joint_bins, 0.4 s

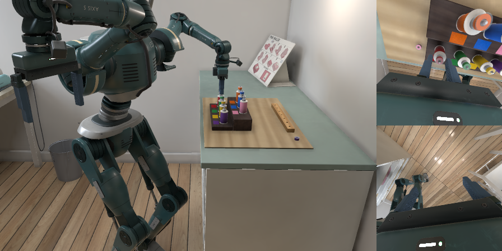R joints 122 -11 85 94 57 98 92, 340 -486 338, 0 0 -100, 0 -100 0, 110. L joints 61 124 -76 133 -85 71 -136, 198 469 108, 0 0 -100, 57 -82 0, 32. Torso joints 374. Base. Camera 934 -822 568, -54 74 -40, 81 59 0

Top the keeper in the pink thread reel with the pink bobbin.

128 128 128 128 128 128 128 255 130 140 141 125 143 138 153 74 128 128 128 128
